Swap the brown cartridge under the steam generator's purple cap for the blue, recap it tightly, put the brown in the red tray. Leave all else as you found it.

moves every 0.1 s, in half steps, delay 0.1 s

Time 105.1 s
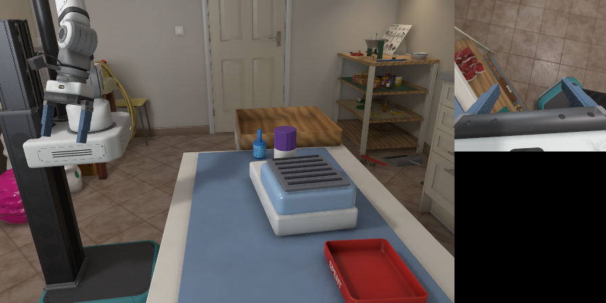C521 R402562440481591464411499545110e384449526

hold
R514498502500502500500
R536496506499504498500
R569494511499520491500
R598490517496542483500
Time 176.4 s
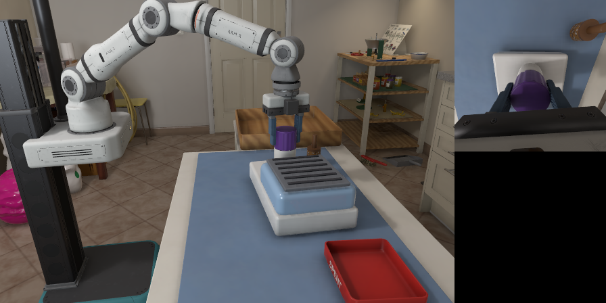C521 R536578469500600500599500512057e455499507

R502500496500608503500
R502500496500590503500
R500500497500562503500
R500500497500540503500
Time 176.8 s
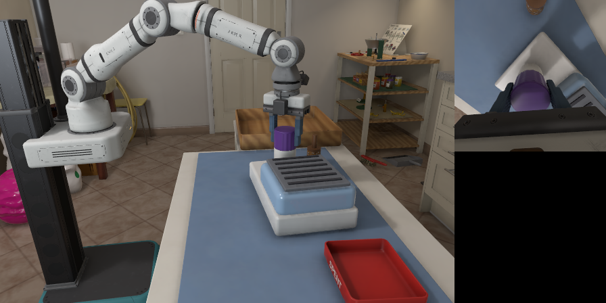C521 R536579469500600500579500439057e455499507

R500500497500530503500
R500500497500528503500
R500500497500528503500
R500500497500530503500
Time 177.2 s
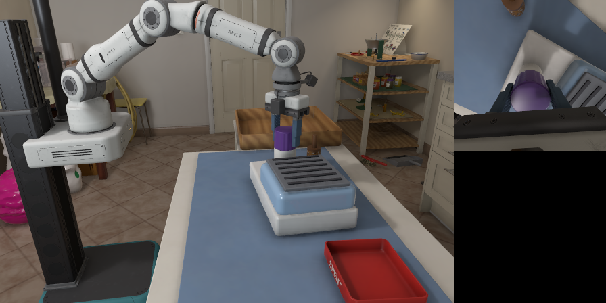C521 R537579468500600500562500422057e455499507

R500500497500530503500
R500500497500528503500
R499500498501528502500
R499500498501530502500
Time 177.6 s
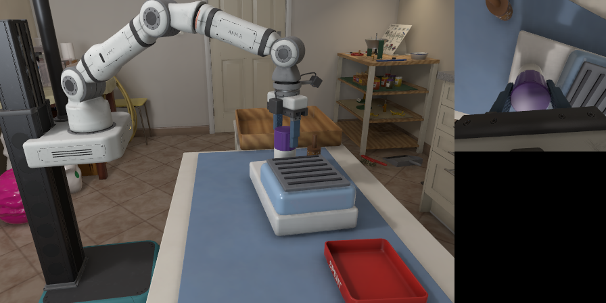C521 R537579468500600500546500411057e455499507

R499500498500530503500
R500500500501530502500
R500500500500500500500
hold
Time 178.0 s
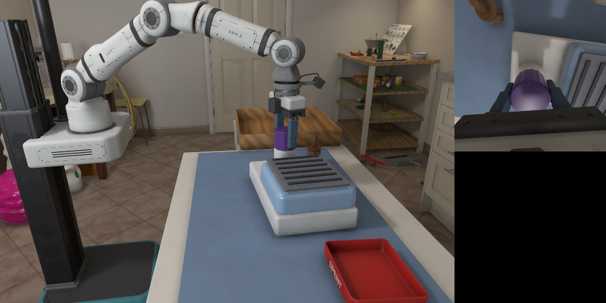C521 R536579468499600499532500405057e455499507

hold
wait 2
R499500498500500500500
R499500498500506500500
R499500498500514500517
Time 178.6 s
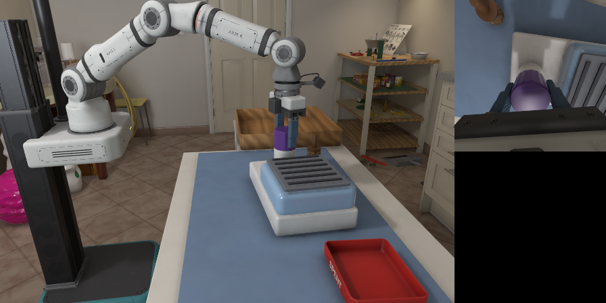C521 R537579468499600499534500406057e455499507

hold
hold
R500500500
hold
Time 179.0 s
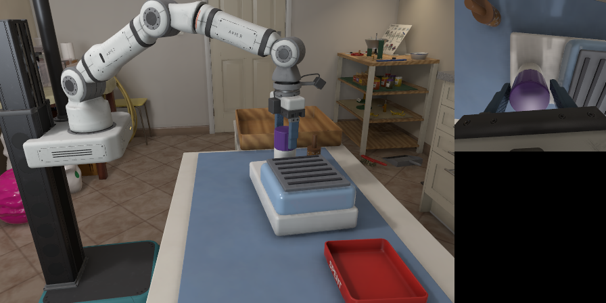C521 R536579468499600499529500404073e455499507

R500500500500502500500
R500500500
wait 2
R500476500
R500454500
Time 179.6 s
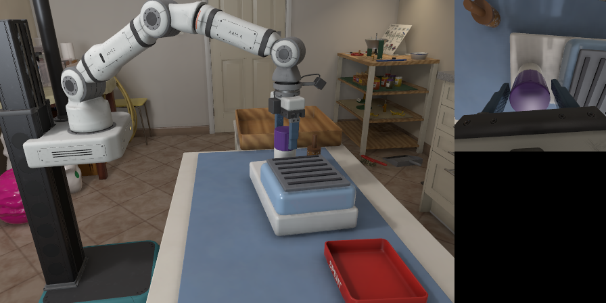C521 R536579468499600499528500404074e455500507

R501436504499492498500
R504434509499480498462
R510448518495456496500
R513470522491434494500
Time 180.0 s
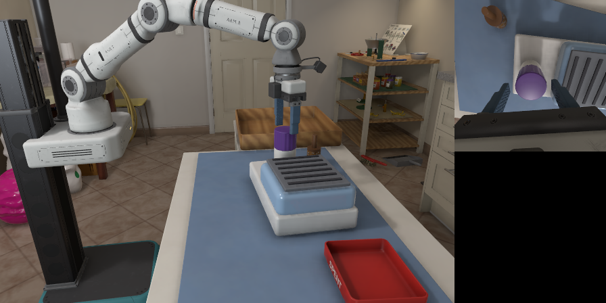C521 R537567469500600499535499406074e454496508

R513488525488418494500
R512494524487408495500
R512498524485406496500
R512500521483406497500
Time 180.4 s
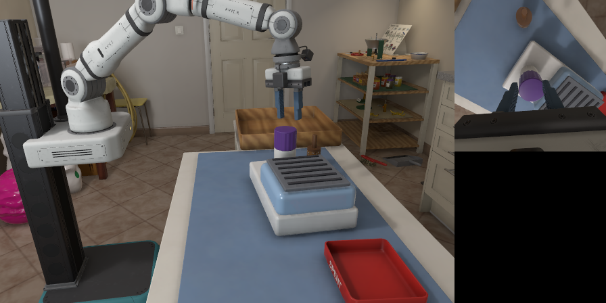C521 R540563474507600493580490440038e451490513

R512500521482406498500
R512502521478408501500
R511502519476408500500
R511504519475408503500
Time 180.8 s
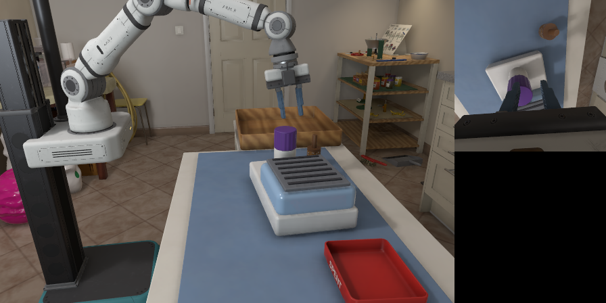C521 R542563479515598487599486506036e449485517

R511502519472408505500
R512502521470410506500
R511504522469412507500
R511502519467412509500
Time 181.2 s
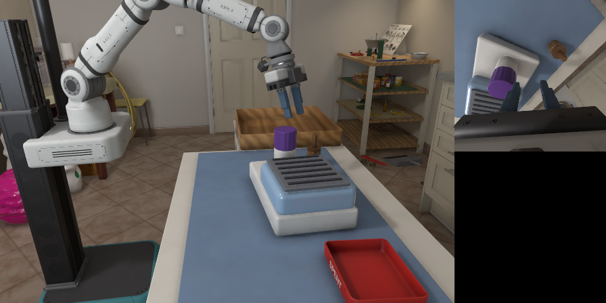C521 R545564483523595480573497569036e447481521

R511504519465412512500
R511504519463412514500
R512504521463414514500
R511504519460416513500
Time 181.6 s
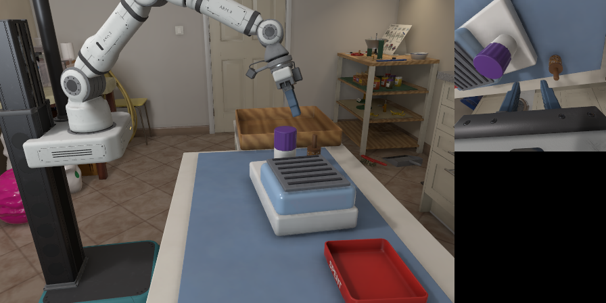C521 R547565487531591473516523596036e446479525

R511504519457416515500
R511506522457418518500
R509506520455420519500
R511506519453420521500
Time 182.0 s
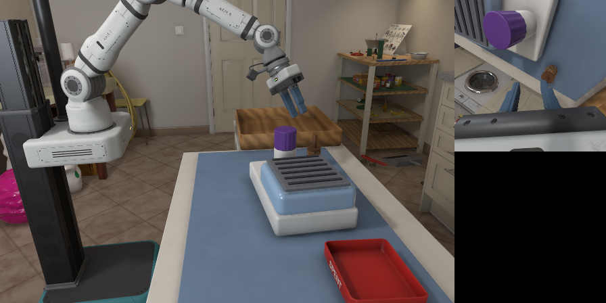C521 R550566491539586468456548576036e445477529

R511506519450420523500
R510508518448422524500
R510508518448424524500
R508510519447426525500
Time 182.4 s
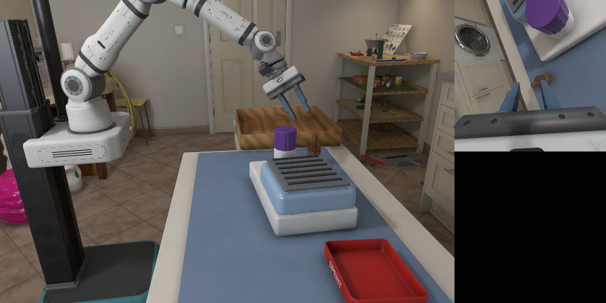C521 R552568495546580462418555517036e445477532

R508512519445428526500
R509514520445430526500
R510518518446436528500
R509524516450442526500
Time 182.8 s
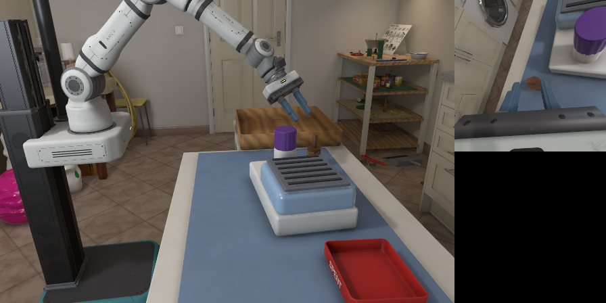C521 R554570499552573457418531453036e447477535

R508530514462456519500
R502532510476474512500
R501520504489488505500
hold
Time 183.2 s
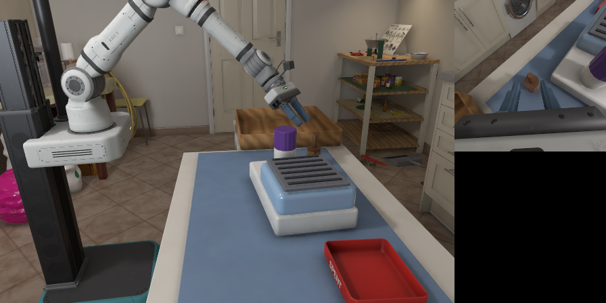C521 R556576502556569454436502424036e450480537

R500498500500500500500
R499498498
R502502499
R510512490
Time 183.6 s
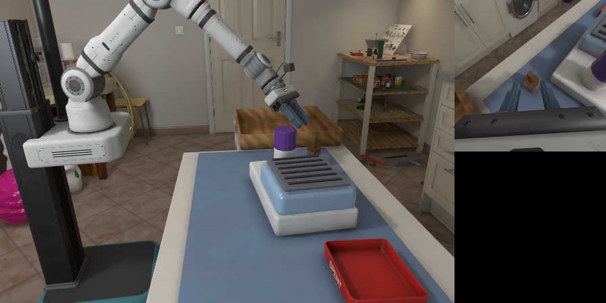C521 R556577502557568454437500422036e450480537

R522524479
R531536471500502500500
R534542469
R529536475
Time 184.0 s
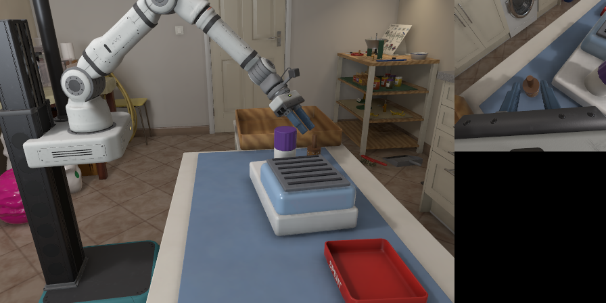C521 R560582499556568454436500423036e454486535

R520524483
R509510491
hold
hold
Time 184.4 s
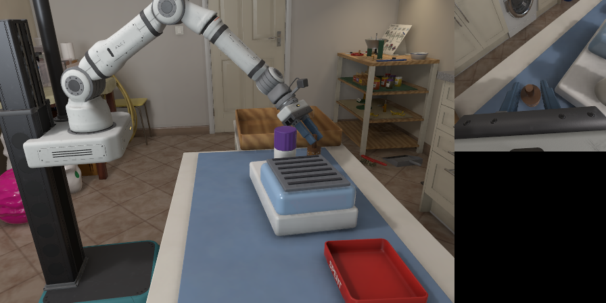C521 R565587495556568453436500423036e458492532

R500498500500500500464
hold
hold
hold
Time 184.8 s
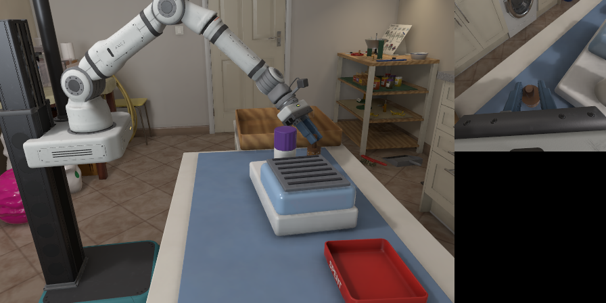C521 R565587495556568453436500423022e458492532

hold
hold
hold
hold
R500484500
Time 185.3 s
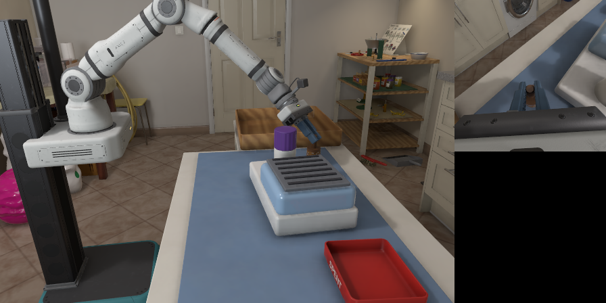C521 R565587495556568453436500423013e458492532

R500462500
R500432500
R500408497
R502394486
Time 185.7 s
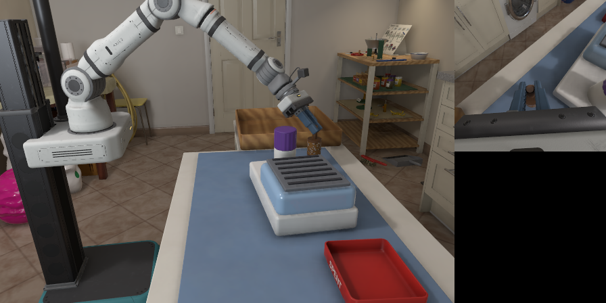C521 R565577495556568453436500423014e456488533

R502390474
R502404457
R502424447499500498500
R502452447
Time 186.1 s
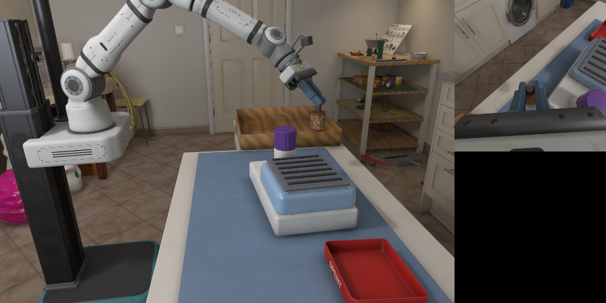C521 R565556488556569454436500423014e449480531

R500472458
R500488476
hold
hold
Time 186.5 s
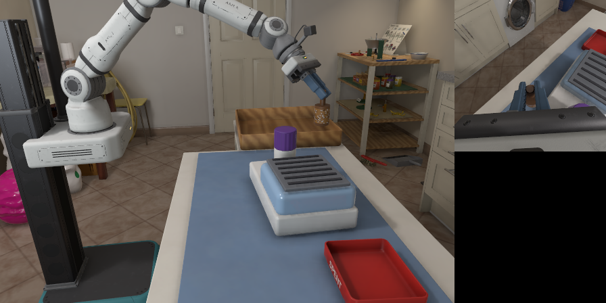C521 R565551481556568453436500423014e447479528

hold
B501500499
B504500491
B512500475
R500500497 B520499454
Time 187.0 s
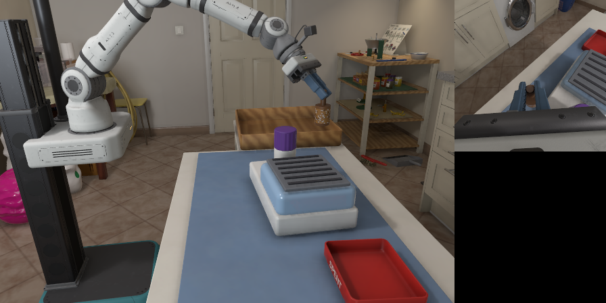C521 R566551481556568453436500423014e448480528

B527498435
R499502496 B531497421
R497498497 B533495414
B532493416
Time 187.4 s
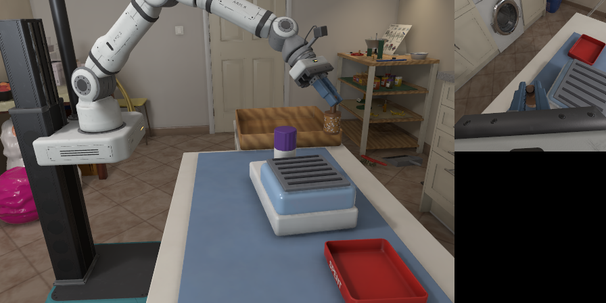C521 R566551457550568446427500432014e456480518

B529491427
B523488449
B513485475
R499498504
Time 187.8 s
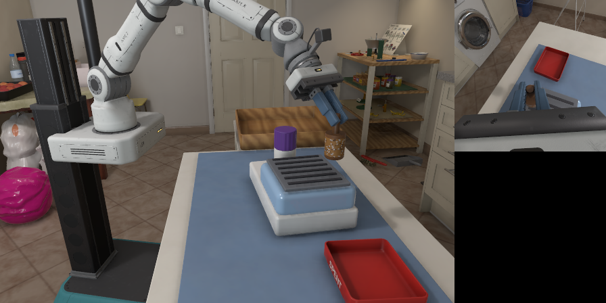C521 R555551417537568437414500449014e461479502

R500494510
R501496506
hold
hold
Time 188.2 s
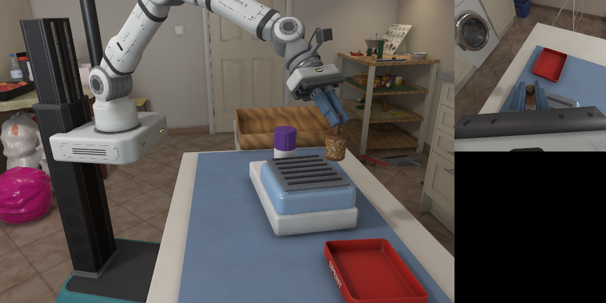C521 R556551419537568437414500449014e461479503

R500498500
hold
hold
hold
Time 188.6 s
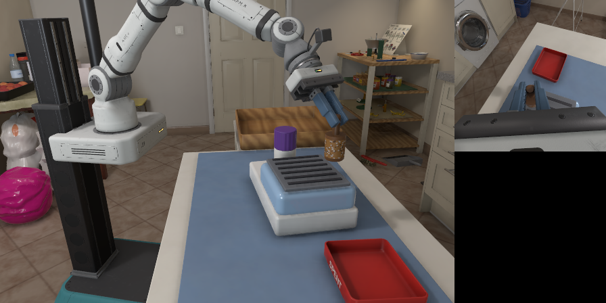C521 R556551419537568437414500449014e461480503

R499498480 B500500500
R498498454
R493496424
R500498402
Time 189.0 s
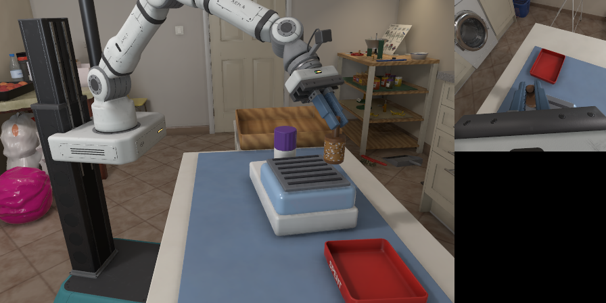C521 R554551414537568437414500449014e460482500

R499502384
R493502378498500499500
R494516381
R497538390
